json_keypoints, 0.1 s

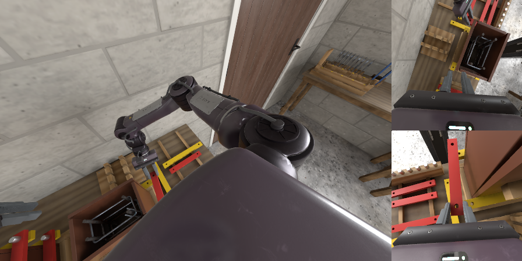R 404 -86 154, -50 21 -84, 40 92 0, 30. L 460 193 408, 0 -26 -97, -100 -1 0, 21. Base. Camera 105 -55 813, 38 -46 -80, -77 -64 0
{"right": {"points": [464.6, -111.9, 254.6, 394.4, -108.9, 154.3, 414.0, -63.4, 154.1]}, "left": {"points": [460.3, 223.5, 524.1, 439.9, 192.5, 408.1, 480.8, 192.7, 408.1]}, "base": [0.0, 0.0, 0.000]}

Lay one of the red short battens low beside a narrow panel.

{"right": {"points": [471.1, -82.6, 248.3, 405.9, -71.5, 147.7, 412.2, -52.5, 147.7]}, "left": {"points": [460.0, 223.1, 524.1, 439.7, 192.2, 408.1, 480.6, 192.4, 408.1]}, "base": [-0.1, -0.1, 0.000]}
